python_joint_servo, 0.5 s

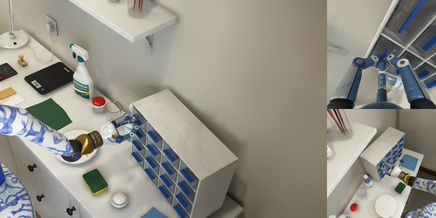R joints -77 17 -8 126 164 54 11, 218 584 262, 14 99 0, 1 0 -100, 1, tips 0 -8 146, 5 6 146, -8 6 144. Torso joints 447. Camera 887 -58 1222, -47 55 -69, 71 70 8
arm.servo_j([-1.349, 0.297, -0.145, 2.200, 2.869, 0.951, 0.198])
arm.gripper.move(0.001)
arm.move_thumb(0.000, -0.008, 0.146)
arm.move_index(0.005, 0.006, 0.146)
arm.move_middle(-0.008, 0.006, 0.144)
torso.move(0.447)

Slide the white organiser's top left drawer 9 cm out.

arm.servo_j([-1.331, 0.190, -0.147, 2.364, 2.850, 1.006, 0.180])
arm.gripper.move(0.000)
arm.move_thumb(0.000, 0.005, 0.139)
arm.move_index(-0.009, -0.005, 0.136)
arm.move_middle(0.002, -0.001, 0.138)
